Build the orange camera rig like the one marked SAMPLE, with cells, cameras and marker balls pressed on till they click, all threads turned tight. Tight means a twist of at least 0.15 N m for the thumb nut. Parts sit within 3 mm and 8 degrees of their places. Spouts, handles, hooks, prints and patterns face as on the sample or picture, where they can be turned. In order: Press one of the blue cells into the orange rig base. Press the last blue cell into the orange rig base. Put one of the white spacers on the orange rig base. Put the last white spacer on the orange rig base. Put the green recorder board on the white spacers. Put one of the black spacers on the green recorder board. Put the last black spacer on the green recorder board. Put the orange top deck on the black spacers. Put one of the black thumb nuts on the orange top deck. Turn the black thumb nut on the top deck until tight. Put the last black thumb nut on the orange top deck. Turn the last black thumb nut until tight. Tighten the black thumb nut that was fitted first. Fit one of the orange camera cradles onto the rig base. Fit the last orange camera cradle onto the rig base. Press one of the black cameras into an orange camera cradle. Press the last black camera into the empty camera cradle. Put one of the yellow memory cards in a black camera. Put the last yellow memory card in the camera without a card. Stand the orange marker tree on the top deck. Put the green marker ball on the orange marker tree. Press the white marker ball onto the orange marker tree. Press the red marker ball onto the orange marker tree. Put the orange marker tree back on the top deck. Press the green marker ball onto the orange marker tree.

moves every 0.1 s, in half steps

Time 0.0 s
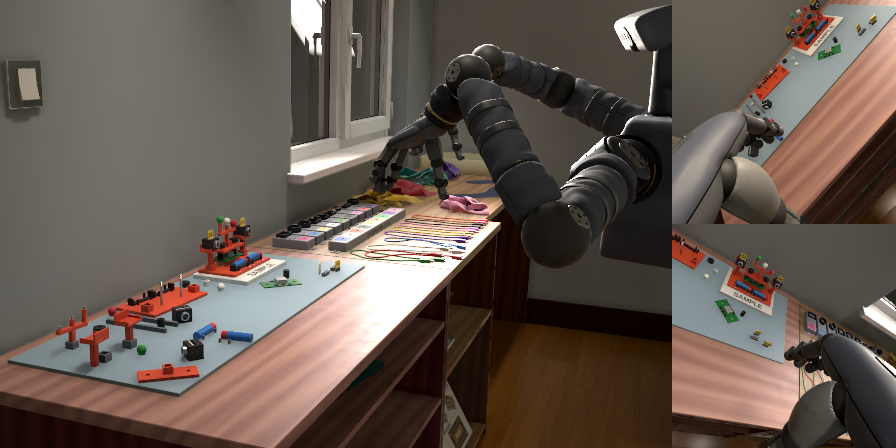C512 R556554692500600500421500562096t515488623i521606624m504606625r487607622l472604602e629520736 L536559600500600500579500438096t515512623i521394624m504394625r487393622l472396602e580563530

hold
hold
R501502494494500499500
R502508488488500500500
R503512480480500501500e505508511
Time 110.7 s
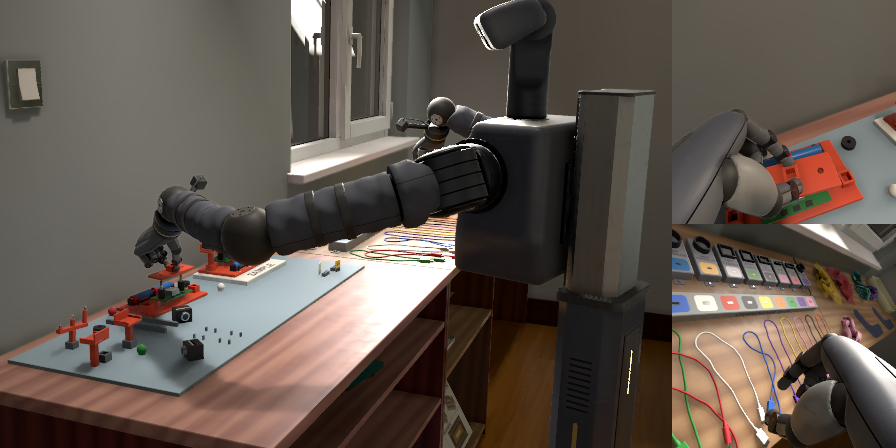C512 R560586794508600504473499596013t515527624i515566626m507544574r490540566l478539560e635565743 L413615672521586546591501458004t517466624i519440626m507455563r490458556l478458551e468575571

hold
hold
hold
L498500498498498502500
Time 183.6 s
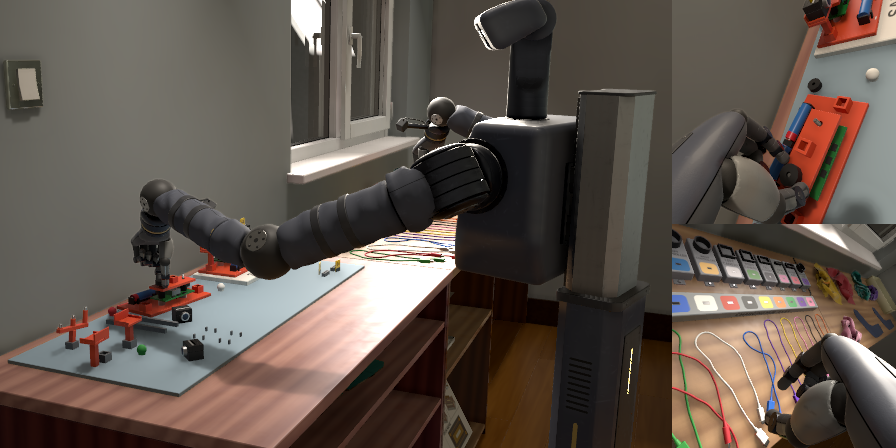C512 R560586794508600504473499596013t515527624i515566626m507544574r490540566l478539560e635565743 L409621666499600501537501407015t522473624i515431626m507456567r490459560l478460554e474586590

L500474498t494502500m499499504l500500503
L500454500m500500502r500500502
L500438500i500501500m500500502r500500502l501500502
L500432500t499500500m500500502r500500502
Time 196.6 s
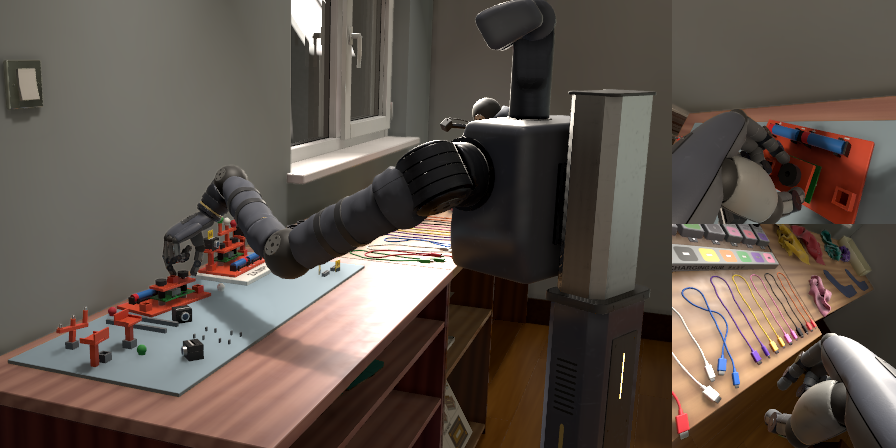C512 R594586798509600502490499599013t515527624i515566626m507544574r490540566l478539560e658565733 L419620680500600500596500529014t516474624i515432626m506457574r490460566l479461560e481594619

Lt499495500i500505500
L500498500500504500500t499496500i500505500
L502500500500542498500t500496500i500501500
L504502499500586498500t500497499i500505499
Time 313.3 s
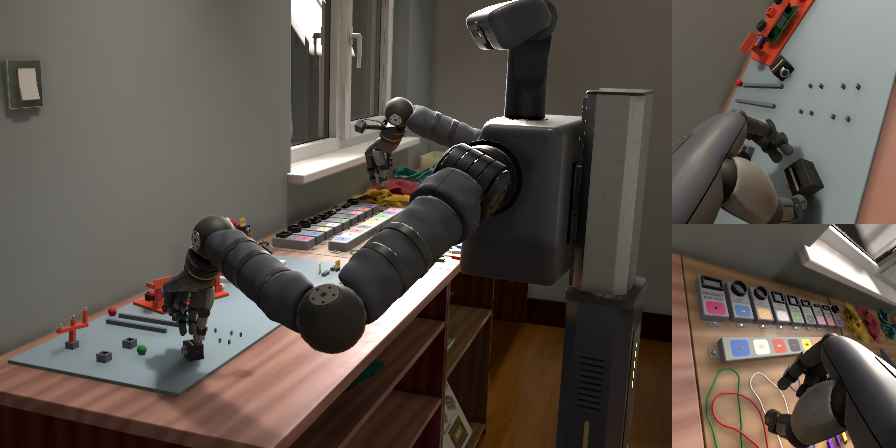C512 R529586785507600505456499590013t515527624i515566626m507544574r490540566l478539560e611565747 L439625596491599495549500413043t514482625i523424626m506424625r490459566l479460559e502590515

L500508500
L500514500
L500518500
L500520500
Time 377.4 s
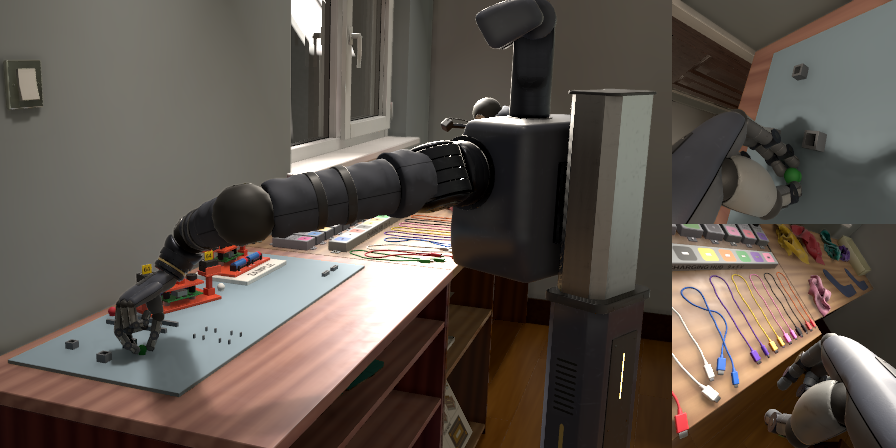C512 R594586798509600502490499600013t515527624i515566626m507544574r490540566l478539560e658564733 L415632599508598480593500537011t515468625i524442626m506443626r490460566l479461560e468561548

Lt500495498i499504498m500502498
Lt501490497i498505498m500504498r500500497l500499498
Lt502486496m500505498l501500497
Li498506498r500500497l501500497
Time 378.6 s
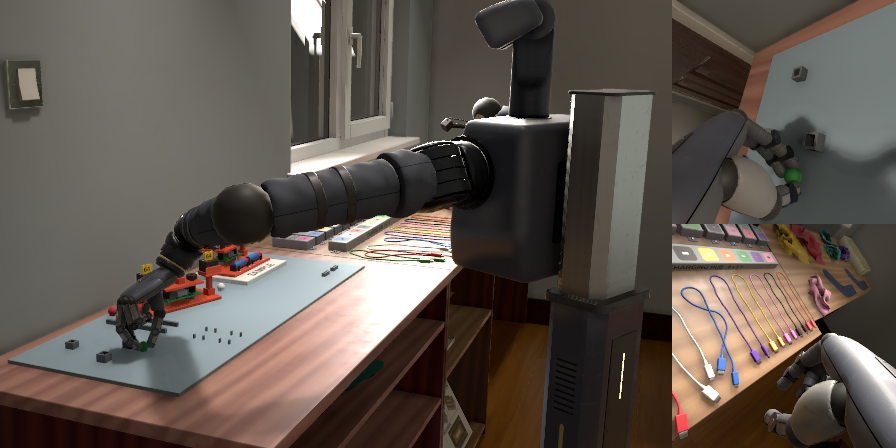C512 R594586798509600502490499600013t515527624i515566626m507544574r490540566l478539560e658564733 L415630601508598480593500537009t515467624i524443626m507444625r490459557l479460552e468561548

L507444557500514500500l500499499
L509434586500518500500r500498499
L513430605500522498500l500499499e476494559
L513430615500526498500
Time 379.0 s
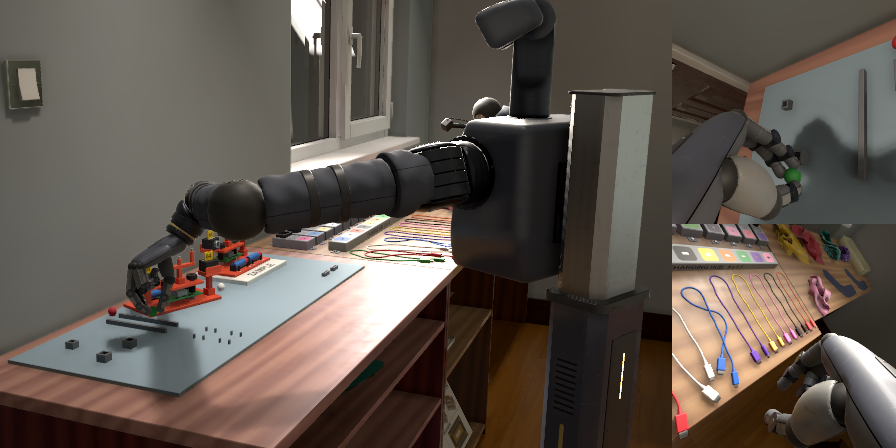C512 R594586798509600502490499600013t515527624i515566626m507544574r490540566l478539560e658564733 L417617617506598480597499524009t515468624i524443626m506444625r490457556l478459551e465560557

L513434617498526500500
L515442621498526500500
L514452625500528500500
L515464629500528500500
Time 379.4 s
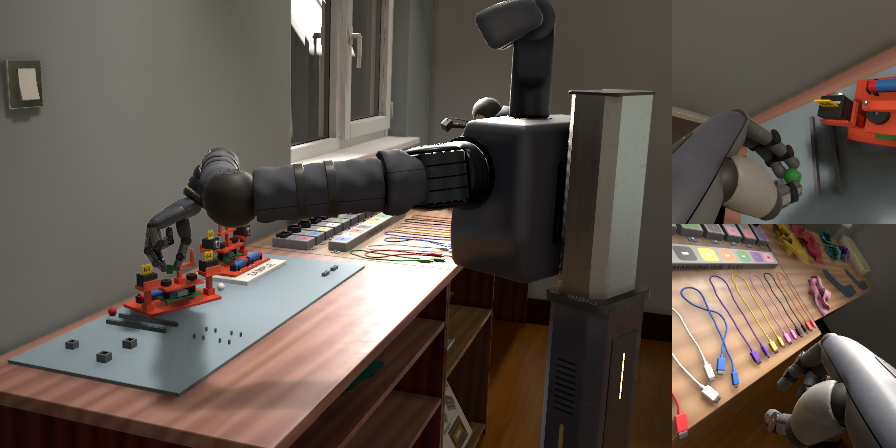C512 R594586798509600502490499600013t515527624i515566626m507544574r490540566l478539560e658564733 L420605643502598478600499504009t515468624i524443626m506444625r490457556l478459551e460559575

L515472631500530500500e497490602
L516482627500528500500e503490599
L513488617502526502500t500491497i499506498e508492592
L510498590502520502500t500490497e509496568
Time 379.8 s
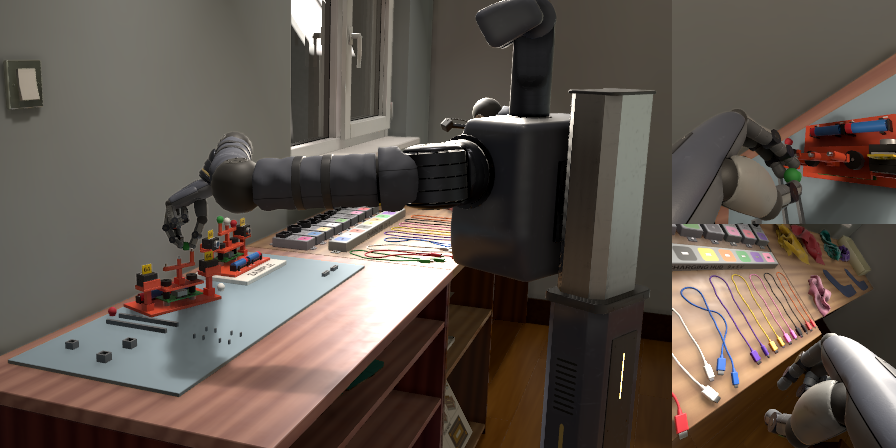C512 R594586798509600502490499600013t515527624i515566626m507544574r490540566l478539560e659564733 L423600670498597478599499484009t515468624i524443626m506444625r490457556l478459551e461558596

L508504562502514500500t500489497i499507498m500504498
L504506531500508500500t501488497m500505498
Lt501492498i499505499m500503499
hold
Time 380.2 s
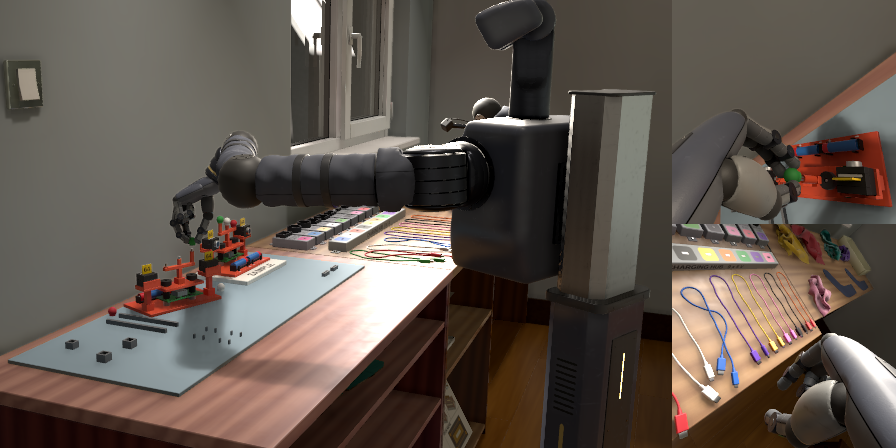C512 R594586798509600502490499600013t515527624i515566626m507544574r490540566l478539560e658565733 L424601679496597478597499477009t514467624i525443626m506444625r490457556l478459551e462557603

Li498506498
Lm500504498
hold
L500500498
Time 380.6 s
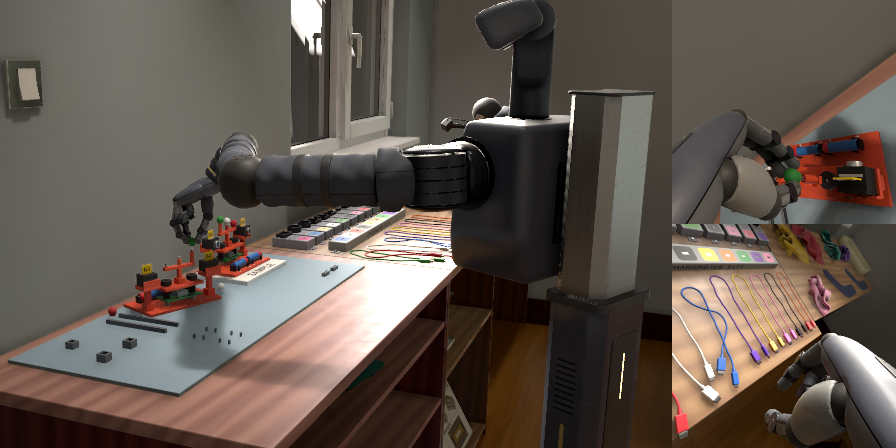C512 R594586798509600502490499600013t515527624i515566626m507544574r490540566l478539560e658565733 L424601679496597478597499477009t514467624i524443626m506444625r490457556l478459551e462557603

L501500496502500500500
hold
L498500498
hold
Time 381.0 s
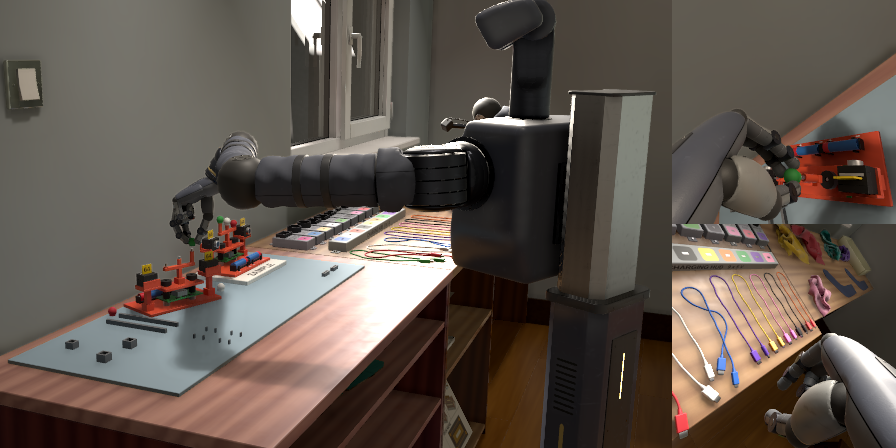C512 R594586798509600502490499600013t515527624i515566626m507544574r490540566l478539560e658565733 L424601678496598479597499477009t514467624i524443626m506444625r490457556l478459551e462558602

L500500498
hold
hold
L500502500
L500504500500498502500
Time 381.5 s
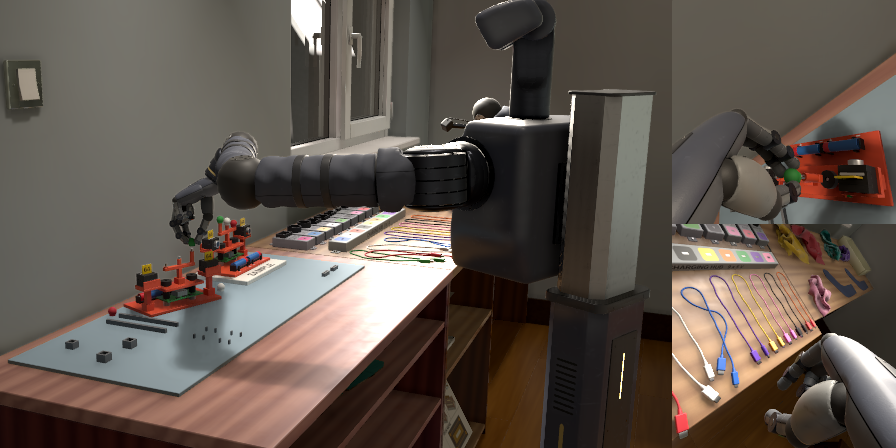C512 R594586798509600502490499600013t515527624i515566626m507544574r490540566l478539560e658565733 L424601678496598479597499477009t514467624i524443626m506444625r490457556l478459551e462558602

L500506500
L500508500500500500500
L500508500
L500508500t502491498i499505498
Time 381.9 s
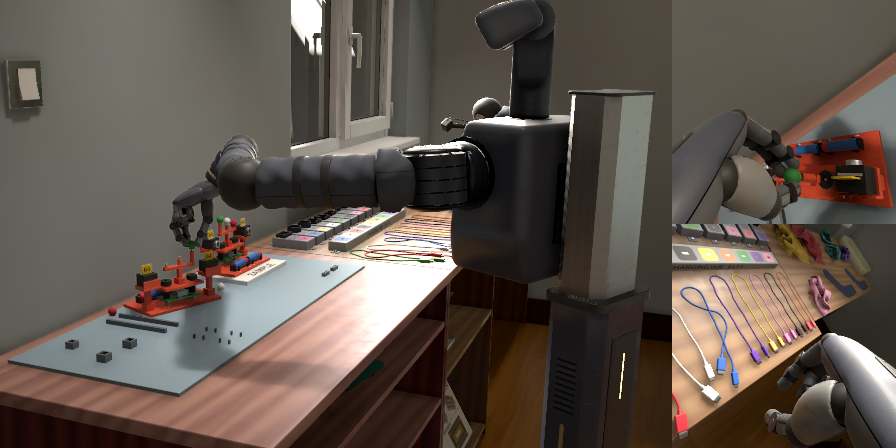C512 R594586798509600502490499600013t515527624i515566626m507544574r490540566l478539560e658565733 L424602678495598479597500478009t514467624i524443626m506444625r490457556l478459551e462558602

L500508500
L500510500
hold
hold
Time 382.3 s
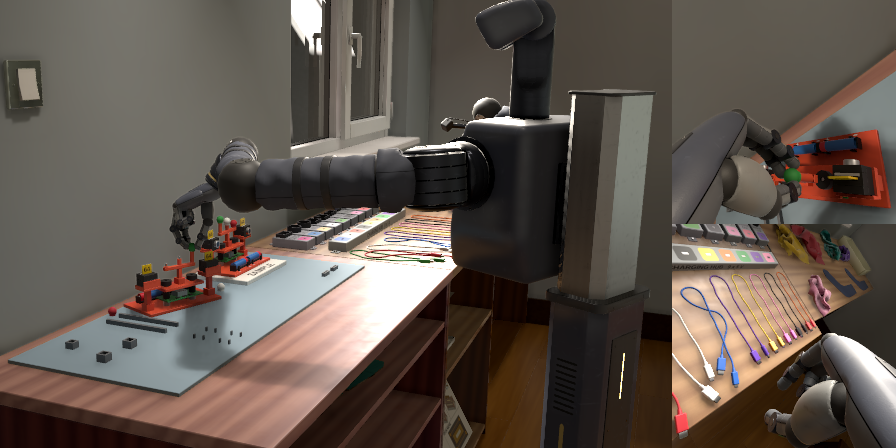C512 R594586798509600502490499600013t515527624i515566626m507544574r490540566l478539560e658565733 L424604678495598479597500478009t515468624i524443626m506444625r490457556l478459551e462559602

L500502498t502490497i499506498
Lt502491497m500503499
Lt501493498i499504499m500502499
L500500500t500498500i499501500m500501500
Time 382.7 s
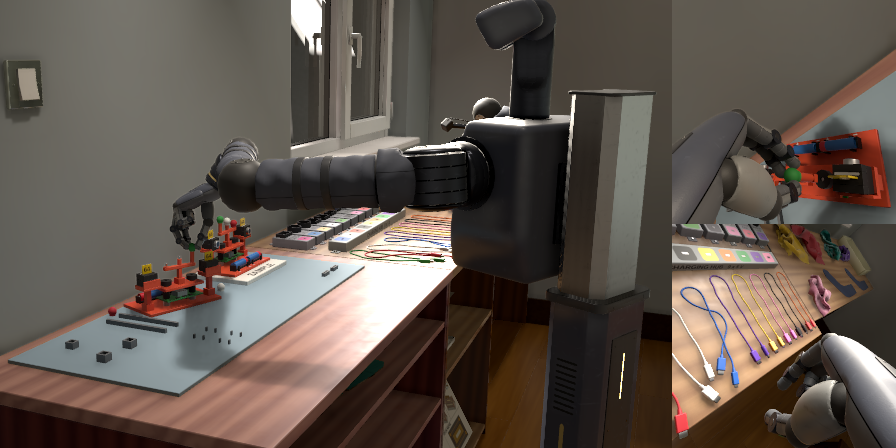C512 R594586798509600502490499600013t515527624i515566626m507544574r490540566l478539560e658565733 L424604678495598479597500478009t515468624i524443626m506444625r490457556l478459551e462559602

Lt500501500i500499500m500499500
Lt500502500i500498500m500498500
Lt500503500i500497500m500496500
Lt500504500i500496500m500495500
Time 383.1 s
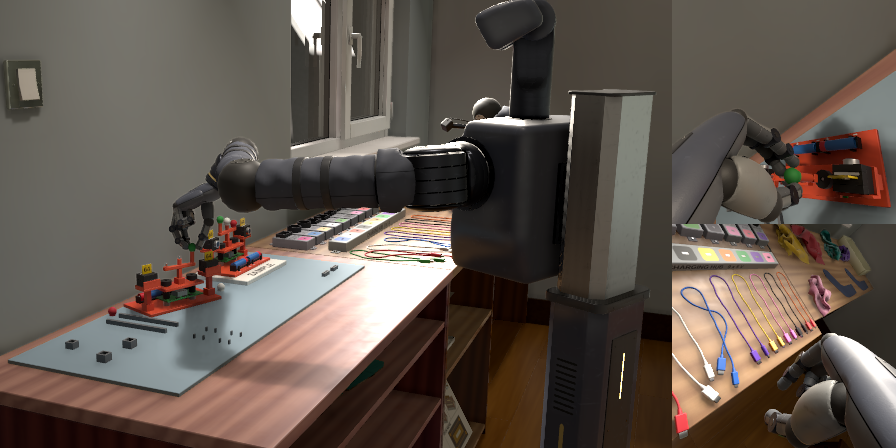C512 R594586798509600502490499600013t515527624i515566626m507544574r490540566l478539560e658565733 L424604678495598479597500478014t515470624i524441626m506442625r490457556l478459551e462559602

L500498500t500506500i499490499m500491500r500501502l500500503
L500490500t500503500i499492499r500502506l500501503
L502478502502504500500i500495499r500501504l501502506
L509468511502514500500i500499500r500501503
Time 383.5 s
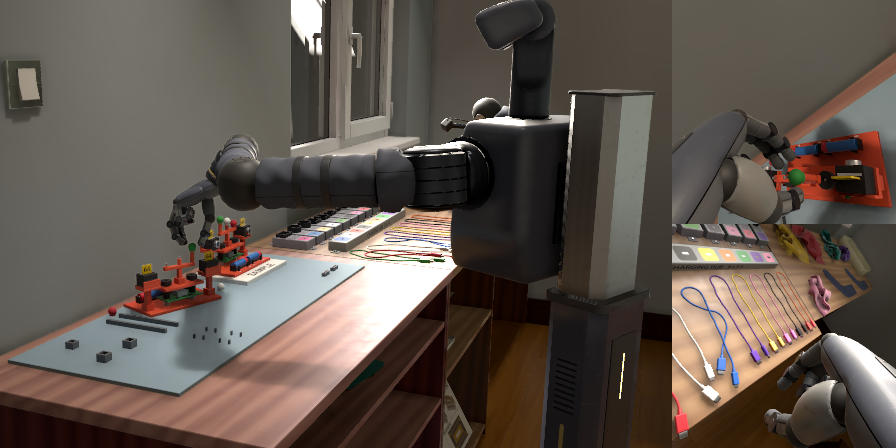C512 R594586798509600502490499600013t515527624i515566626m507544574r490540566l478539560e658565733 L424602678495598479597500477027t515474624i524432625m506433625r490459561l478460555e462558602

L513464522502528498500r500500502l500500503
L522468535504546497500l500500502
L527480544506560497500r500500502l500500502
L532504551509568495500r500500502e497502479
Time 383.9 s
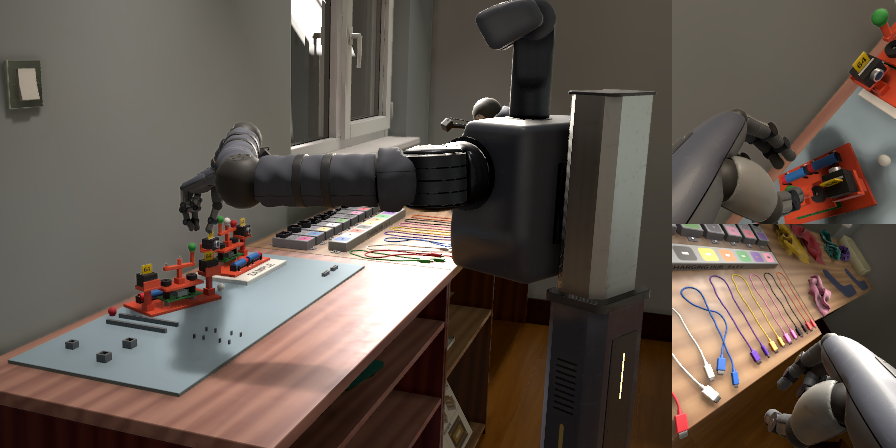C512 R594586798509600502490499600013t515527624i515566626m507544574r490540566l478539560e658565733 L429596687490598486582500443027t515474625i524432625m506433625r490459563l478460559e461557600

L533528555509572495500e499516490
L529550552507568495500r500500502e502530498
L526568546505562493500e504532502
L520576535503546494500e505534507
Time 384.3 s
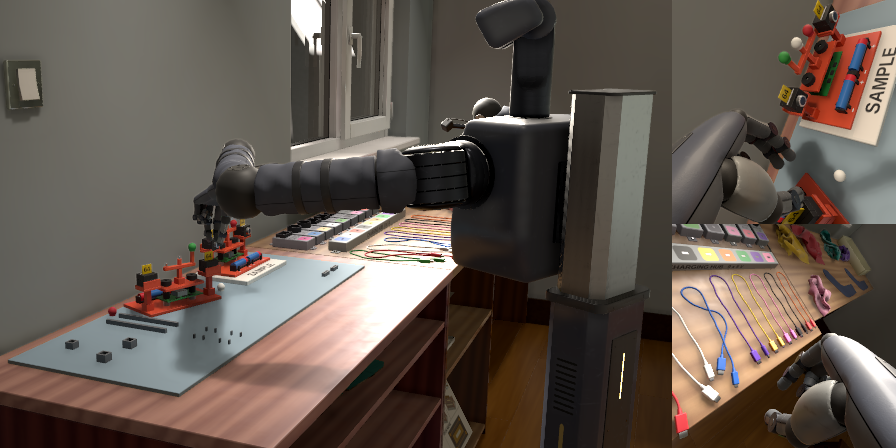C512 R594586798509600502490499600013t515527624i515566626m507544574r490540566l478539560e659564733 L435607698490599494546500411027t515474625i524433625m506433625r490459565l478460559e462561599

L513578524502530496500r500501501
L509580511502516498500
L504574502
L500564498
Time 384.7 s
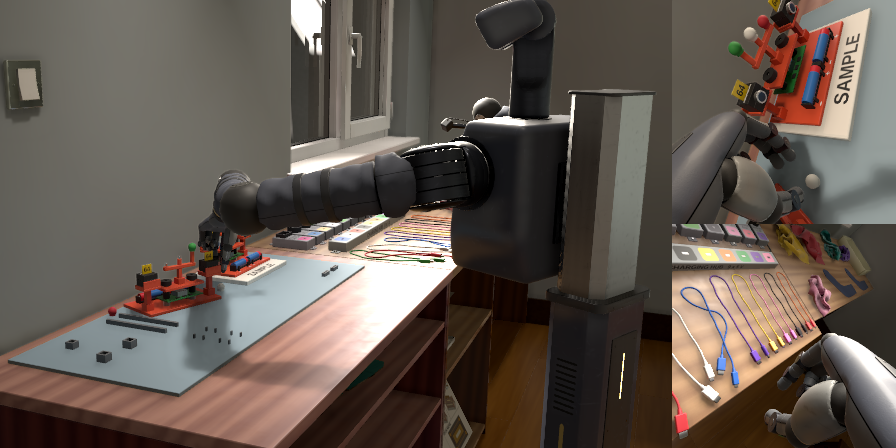C512 R594586798509600502490499600013t515527624i515566626m507544574r490540566l478539560e658565733 L436623700490599496537500407027t515474625i524433625m506433625r490460566l478460559e463569600

L500550498
L500528500
L500510500
hold
hold
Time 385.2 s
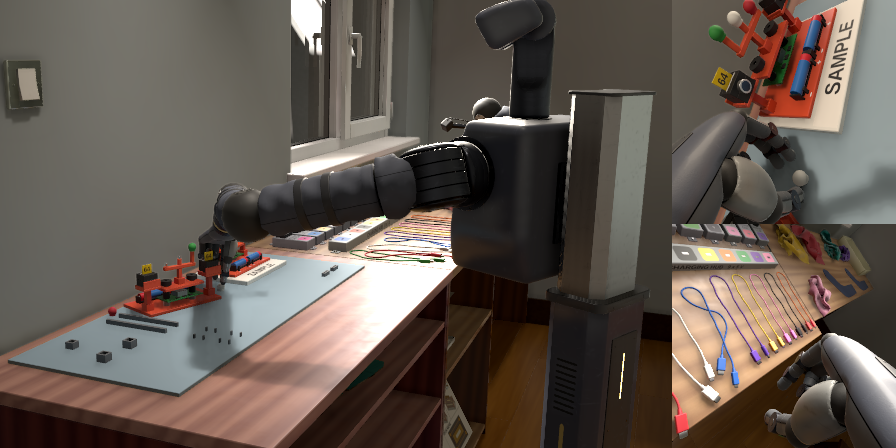C512 R594586798509600502490499600013t515527624i515566626m507544574r490540566l478539560e658565733 L436628700490599496537500407027t515474625i524433625m506433625r490460566l478460559e464572600

L500502500
L500506500
L500512500
L500518500
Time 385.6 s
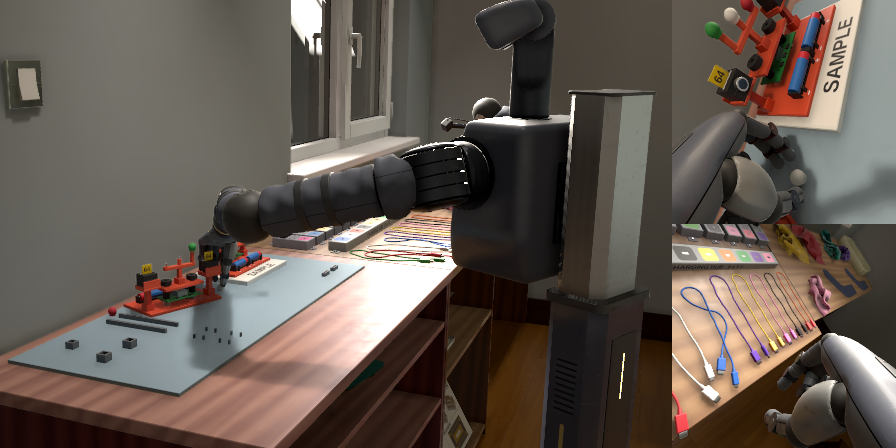C512 R594586798509600502490499600013t515527624i515566626m507544574r490540566l478539560e658565733 L436630700490599496537500407027t515474625i524433625m506433625r490460566l478460559e464573601

L500520500
L500518500
hold
hold
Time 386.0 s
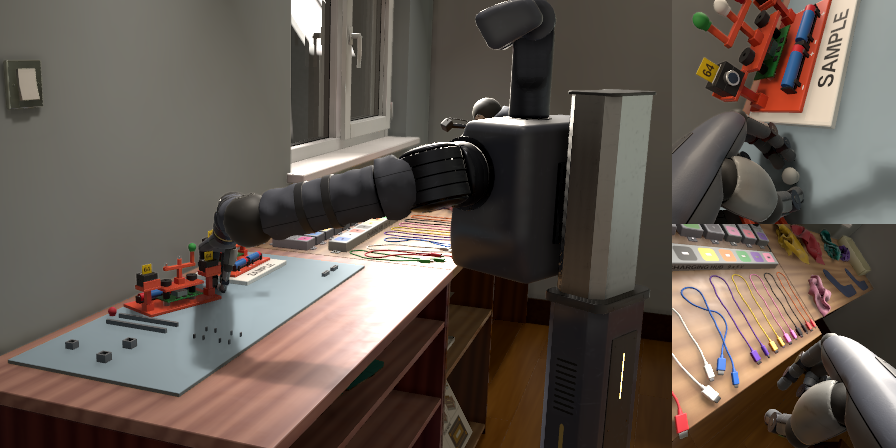C512 R594586798509600502490499600013t515527624i515566626m507544574r490540566l478539560e658565733 L436633700490599496537500407027t515474625i524433625m506433625r490460566l478460559e465574601

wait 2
Lt500495500i500504500m500504500
Lt500494500i500505500m500505500
Li500505500m500505500
Lt500495500i500506500m500505500
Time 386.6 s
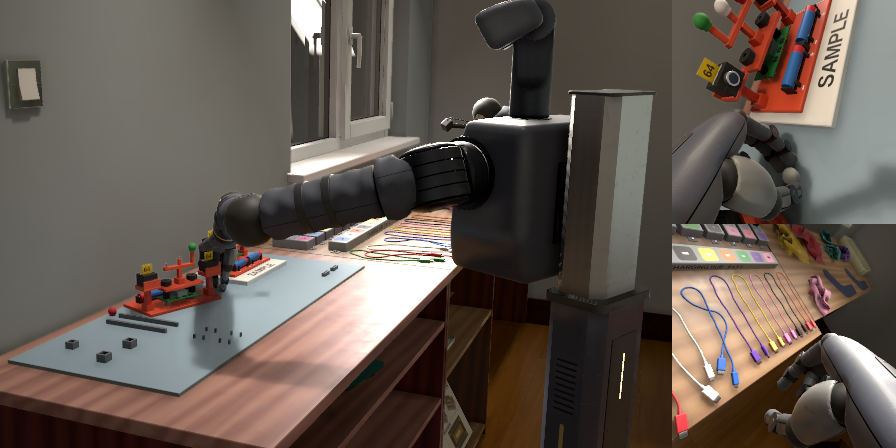C512 R594586798509600502490499600013t515527624i515566626m507544574r490540566l478539560e658565733 L436633700490599496537500407016t515469625i524438626m506438625r490460566l478460559e465574601

Lt500495500i500505500m500505500
Lt500495500i500506500m500505500
Lt500500499i500502500m500503500
Lt500495498i499503499m500502499
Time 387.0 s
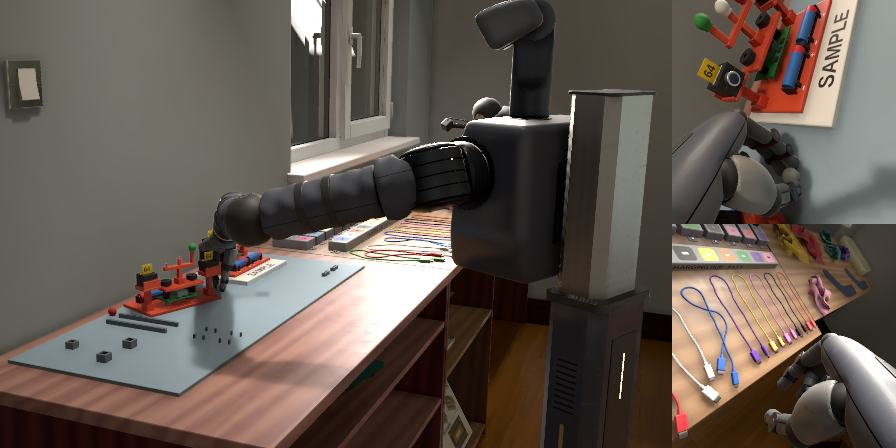C512 R594586798509600502490499600013t515527624i515566626m507544574r490540566l478539560e658565733 L436632700490599496537500407011t515468625i524441626m506441626r490460566l478460559e465574601

Lt501490497i499504498m500503498r500500498l501500498
Lt501486496i499505498m500504497r500500497
Ll501500497
Li499506498m500506498r500500497
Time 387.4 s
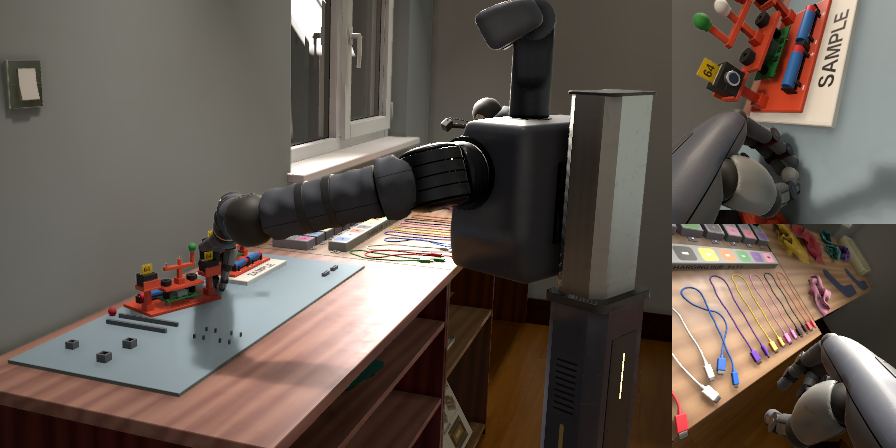C512 R594586798509600502490499600013t515527624i515566626m507544574r490540566l478539560e658565733 L436633700490599496537500407009t515465624i524442626m506441625r491460563l479460557e465574601

Lt501489497m500506498r500500497l500500498
Ll500500498
Lr500500497l500500498
hold
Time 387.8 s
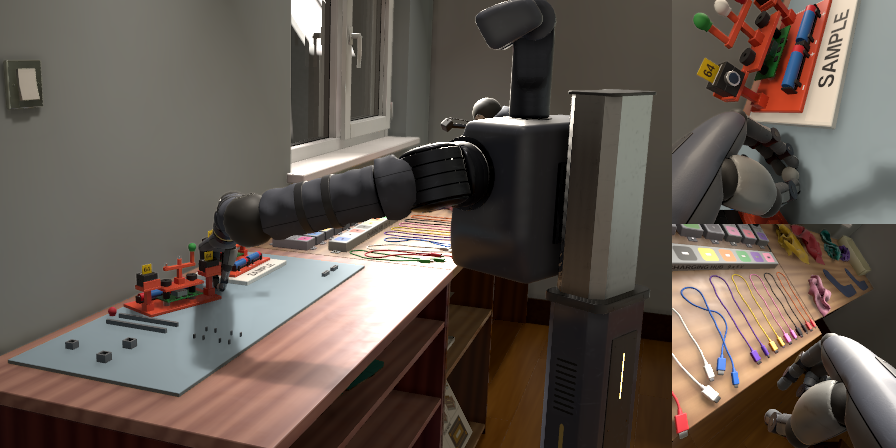C512 R594586798509600502490499600013t515527624i515566626m507544574r490540566l478539560e658565733 L436633700490599496537500407009t515465624i524442625m506441625r491460560l479460554e465574601

L500490500r500500497l500499498
L500474500
L500452500
L500436498r499499499l500499498e491466495
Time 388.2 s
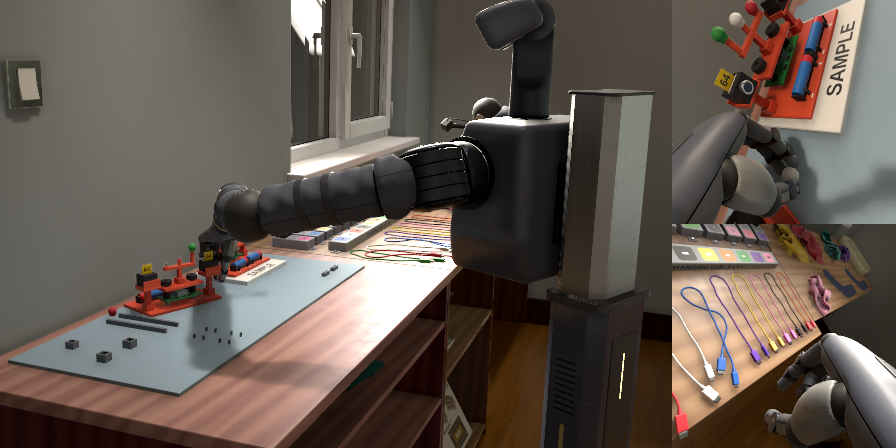C512 R594586798509600502490499600013t515527624i515566626m507544574r490540566l478539560e658565733 L436627700490599496537500407009t515465624i524442625m506441625r491460558l479459553e464572600

L497420492
L490410485500498500500
L482400471t502489496r500498499
L473396458500496500500
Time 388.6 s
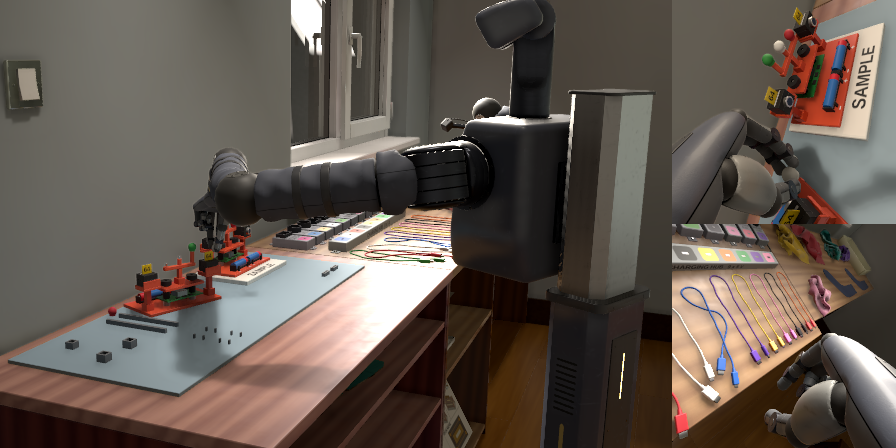C512 R594586798509600502490499600013t515527624i515566626m507544574r490540566l478539560e659564733 L433606695490599496538501408009t515465624i524442625m506441625r490459557l478459551e462564597

L467402445498494500500
L462416437498494500500
L453450427498494500500e495476445
L451488425500494500500e498490439
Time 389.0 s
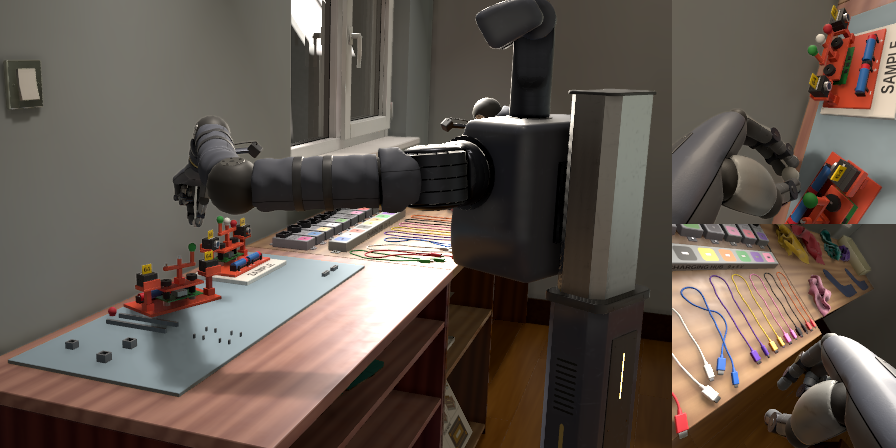C512 R594586798509600502490499600013t515527624i515566626m507544574r490540566l478539560e658564733 L425591681490599495543500410009t515465624i524442626m506441625r490458556l478459551e460557587

L456528432500494500500e501506444
L467552447e504518454
L480558469498498498500e503518474
L492548487498498500500
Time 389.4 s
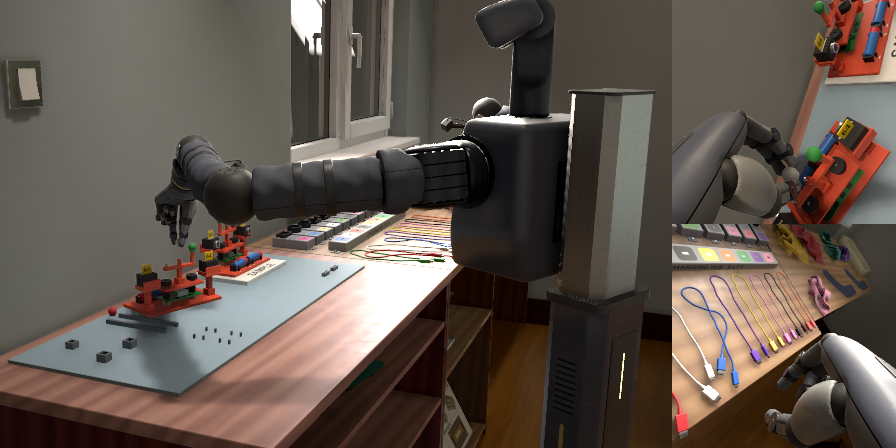C512 R594586797509600502490499600013t515527624i515566626m507544574r490540566l478539560e659564733 L419601672491599495545499411009t515465624i524442625m506441625r490458556l478459551e460559578

L498526498
hold
hold
L500500500
hold
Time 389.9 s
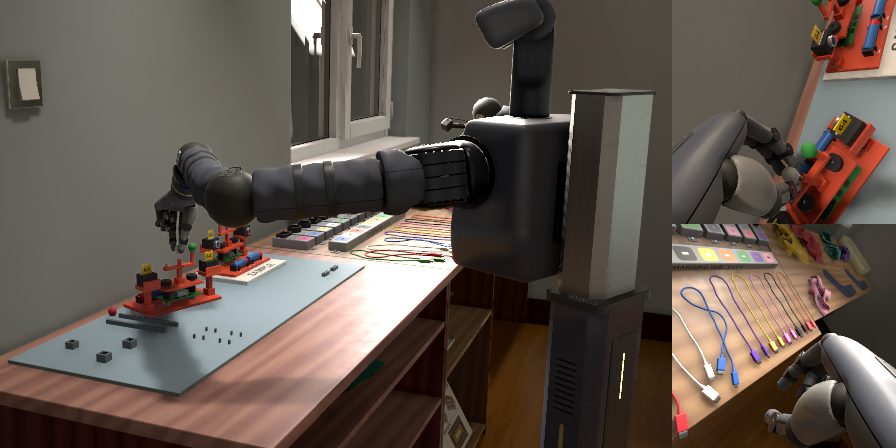C512 R594586798509600502490499600013t515527624i515566626m507544574r490540566l478539560e659564733 L419603671490599494545499411009t515465624i524442626m506441625r490458556l478459551e460561577

L500502500
L502504500
L502506498
L500508498
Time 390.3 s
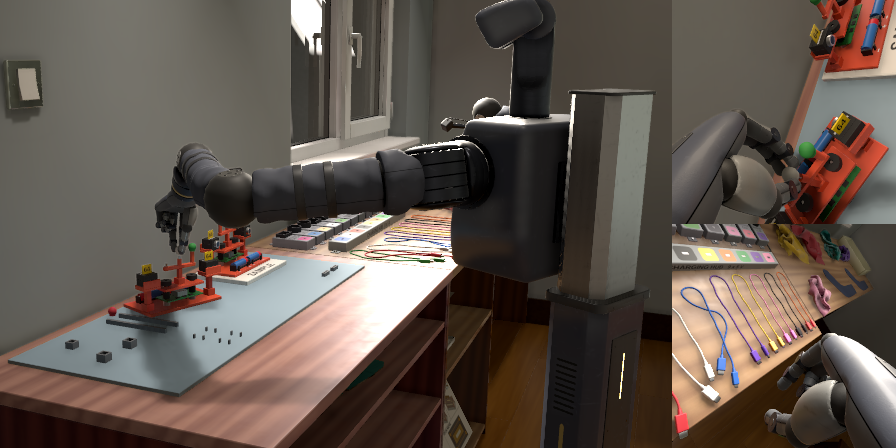C512 R594586798509600502490499600013t515527624i515566626m507544574r490540566l478539560e659564733 L419604672490599494545499411009t515465624i524442625m506441625r490458556l478459551e460561577

L500508500
L500508500
L500508500
L500508500
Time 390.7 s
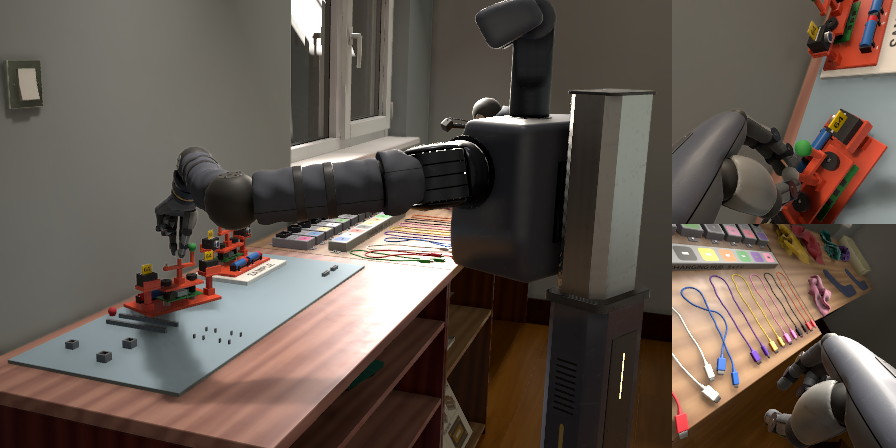C512 R594586798509600502490499600013t515527624i515566626m507544574r490540566l478539560e659564733 L419606672490599494545499411009t515465624i524442626m506441625r490458556l478459551e460562577

hold
hold
Lt500492498i499504499m500505498
L500500500t500497499i500502499m500502499
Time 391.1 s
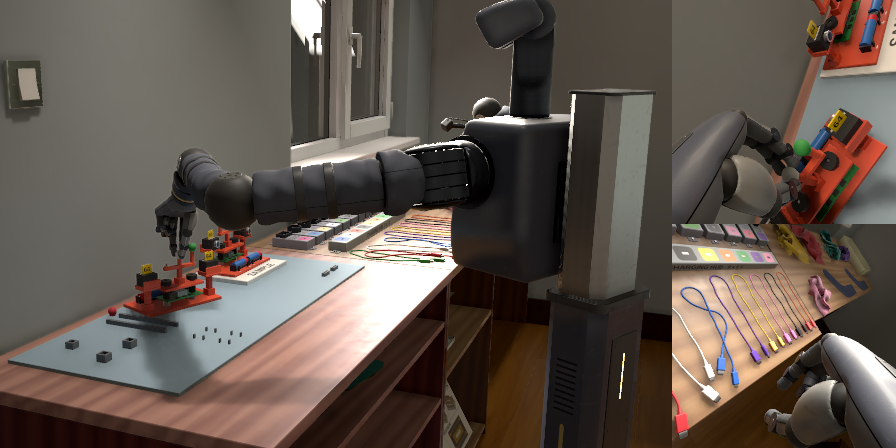C512 R594586798509600502490499600013t515527624i515566626m507544574r490540566l478539560e659564733 L419607672490599494545500411009t515465624i524442626m506441625r490458556l478459551e460562577

Lt500501500i500499500m500499500
Lt500502500i500498500m500498500
Lt500503500i500496500m500496500
L500498500t500504500i500495500m500495500
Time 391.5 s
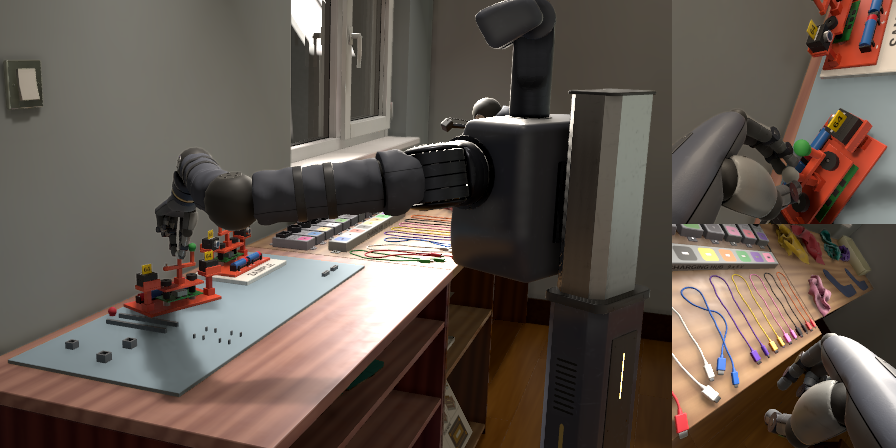C512 R594586798509600502490499600013t515527624i515566626m507544574r490540566l478539560e659564733 L419607672490599494545499411014t515468624i524440625m507439625r490458556l478459551e460562577

L498494500t500504500i500495500m500495500r500500503l500500503
L498488500t500502500m500497500r500501504l500501503
L500482500502500496500m500499500r500502507l501502506
L500480500505500493500l500501504
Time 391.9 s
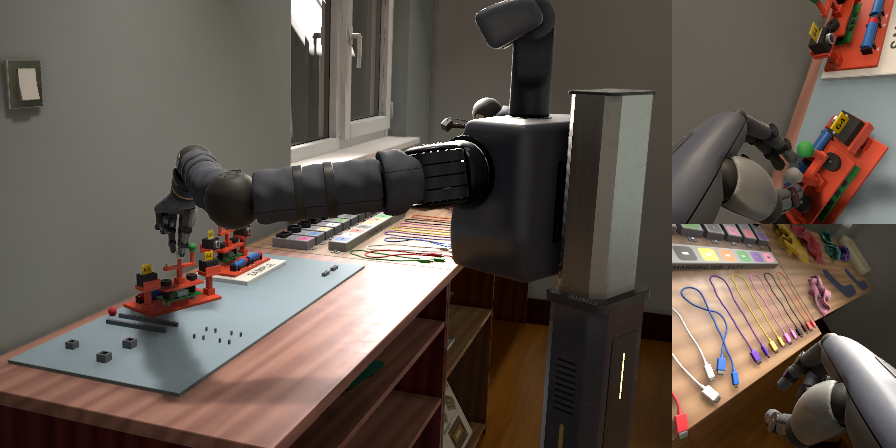C512 R594586798509600502490499600013t515527624i515566626m507544574r490540566l478539560e659564733 L419604672491599495545499411022t515471624i524435625m507434625r490459561l478460554e460561577

L496486499507500489500r500501505l500500503
L496494499508500485500r500500502l500500502
L498500500506500489500r500500502
hold
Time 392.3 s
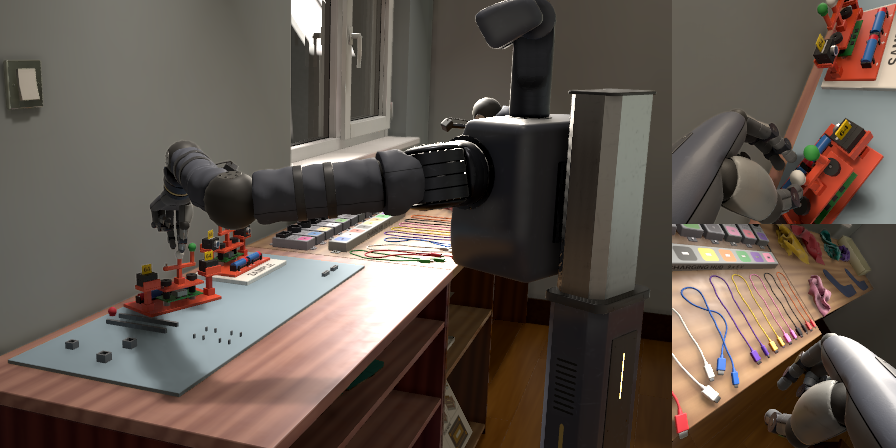C512 R594586798509600502490499600013t515527624i515566626m507544574r490540566l478539560e659564733 L418603672499600499545500411022t515471624i524435625m507435625r490460565l478460558e460561577

L500500500l500500501
hold
Lt500496500i500505500m500504500l500501501
Lm500505500
Lt500496500i500506500m500505500
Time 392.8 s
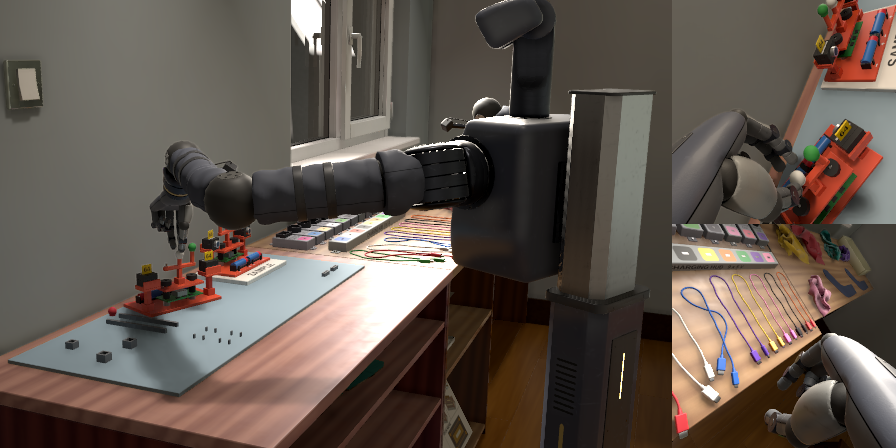C512 R594586798509600502490499600013t515527624i515566626m507544574r490540566l478539560e659564733 L418603672500600500545500411016t515469624i524438626m507437625r490460566l478461559e460561577

Lt500496500i499506500m500505500
Lt500496500i499506500m500505500
Lt500496500i500506500m500505500
Lt500496500i500506500m500505500
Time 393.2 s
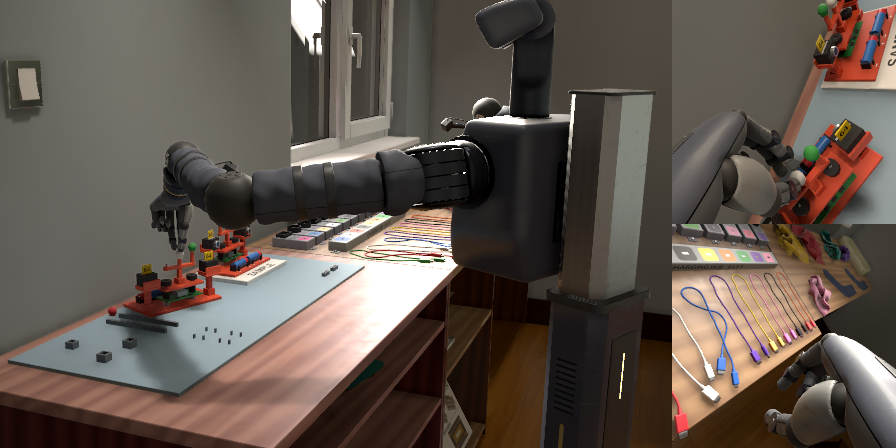C512 R594586798509600502490499600013t515527624i515566626m507544574r490540566l478539560e659564733 L418603672500600500545500411005t515464624i524445626m507443625r490460566l478461559e460561577

Lt500496500i500505500m500505500
Lt500496500m500505500
Lt500496500
Lt500498500i500501499m500501499
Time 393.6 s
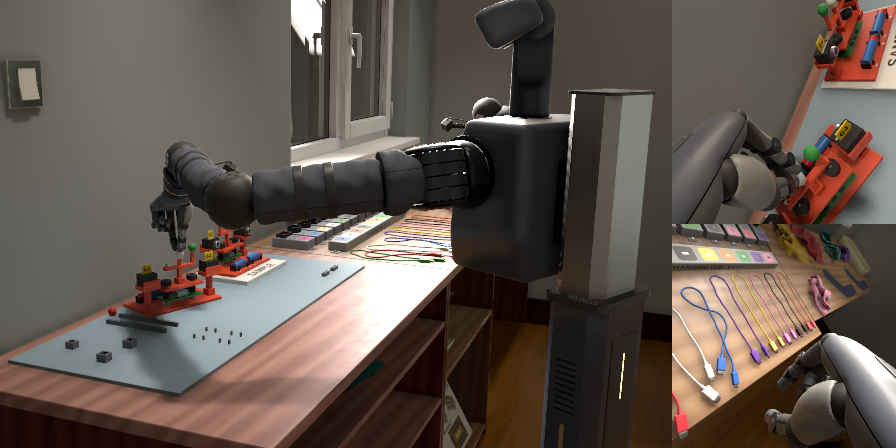C512 R594586798509600502490499600013t515527624i515566626m507544574r490540566l478539560e659564733 L418603672500600500545500411000t515460624i524449626m507449626r490460566l478461559e460561577

L500504500t500492497i499504498m499504498r500500499l501500499
L500508500t501484494i498508497m499508496r500500497l501499498
L500514498t502481492i497509496m499509495l501499497
L500520498t503475488i496513494m499511494r500500497
